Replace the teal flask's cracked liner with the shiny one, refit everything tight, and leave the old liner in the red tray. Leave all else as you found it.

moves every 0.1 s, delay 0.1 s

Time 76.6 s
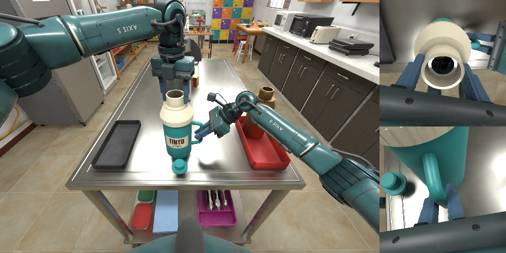C540 R506604357429570503504500600014e589580294 L489567357500600499593499463058e433520307 E500540

L499500501501556500500
L499501500501555500500
L499501500502555500500
L499501501501555500500e499500500
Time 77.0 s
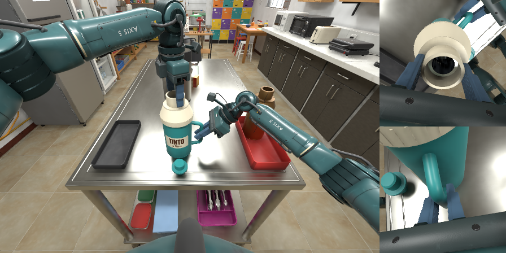C540 R506604357429571503504500600014e589580294 L489567357500600499536499407058e433522308 E500540

L499501501501555500500
L500501501501555500500
L499501501501555500500
L499501501501556500500
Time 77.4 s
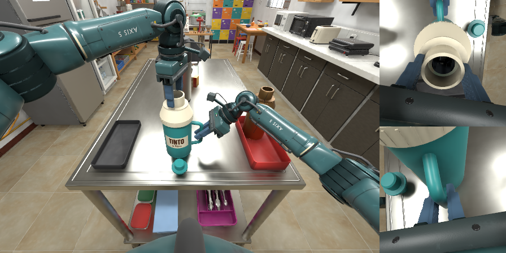C540 R506604357429571503504500600014e589580294 L489567357500600499456499410058e433523308 E500540

L499501500501555500500
L499501500501555500500
L499501501501555500500
L499501501501555500500
